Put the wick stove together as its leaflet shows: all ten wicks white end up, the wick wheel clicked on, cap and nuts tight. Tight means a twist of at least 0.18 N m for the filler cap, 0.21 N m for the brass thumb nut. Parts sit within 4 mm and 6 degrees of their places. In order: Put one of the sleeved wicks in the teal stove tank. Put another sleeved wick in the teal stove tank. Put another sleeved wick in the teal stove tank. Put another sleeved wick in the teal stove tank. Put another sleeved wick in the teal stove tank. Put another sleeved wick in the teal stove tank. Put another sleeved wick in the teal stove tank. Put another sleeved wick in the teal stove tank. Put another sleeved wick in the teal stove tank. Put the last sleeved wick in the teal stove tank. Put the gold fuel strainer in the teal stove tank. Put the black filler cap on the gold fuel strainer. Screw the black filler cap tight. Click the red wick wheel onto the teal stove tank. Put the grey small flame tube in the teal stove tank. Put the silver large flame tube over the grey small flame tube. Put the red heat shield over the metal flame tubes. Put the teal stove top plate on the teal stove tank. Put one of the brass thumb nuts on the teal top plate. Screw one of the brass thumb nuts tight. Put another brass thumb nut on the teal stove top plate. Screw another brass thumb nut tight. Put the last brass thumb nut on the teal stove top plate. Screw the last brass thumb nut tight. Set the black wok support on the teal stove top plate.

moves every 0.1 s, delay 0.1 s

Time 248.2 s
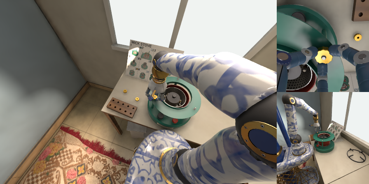C556 R522627328501600499452501588021t500482646i518509646m484508645e541529252

R499498499501552500500
R499498500501551500500
R499499500501551500500
R499498500501551500500
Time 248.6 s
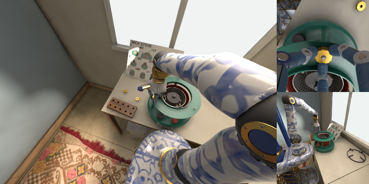C556 R522627328501600499538501592021t500482646i519508646m484509646e541529252

R499498500501550500500
R499498501501540500500
R500498501500528501500
R500498501500523501500
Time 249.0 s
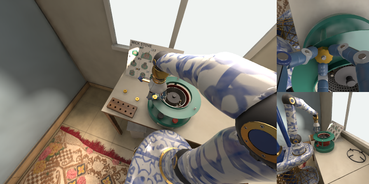C556 R522627328500600498585501553021t500482646i519508646m484509646e541529252

R500498501501523500500
R500498501501523500500
R500498501501522500500i466486477
R501498501501523500500
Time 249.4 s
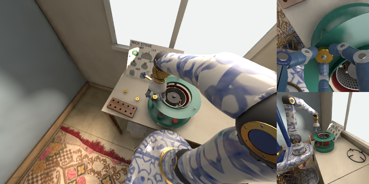C556 R522627327499600499598501522021t500482646i520507646m486511646e541529252

R501498501501522500500t501523486i465488478m526483481
R501498501501516500500
R501498502501511500500t501523486i463490477m524482482
R501498502500509500500
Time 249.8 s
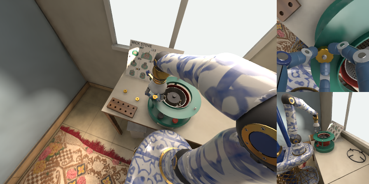C556 R522627327499600499600501497022t500482646i521506646m487513645e541529251

R502498501500508500500t501523486i462491477m523479482
R502498500501508500500
R502498499501508500500t501523486i462492477m523477481
R501498498500508500500t501523487i463494478m524476480
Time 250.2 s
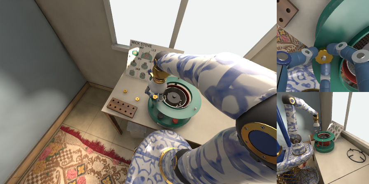C556 R522627328499600500599501486021t500483645i519504646m486514646e541529251

R501498498500508500500t501523487i463495478m524475480
R501498498500508500500t501523486i463496477m523474479
R501498497500508500500t501523487i463497478m523473479
R501498497501508500500t501523487i462498478m522472479
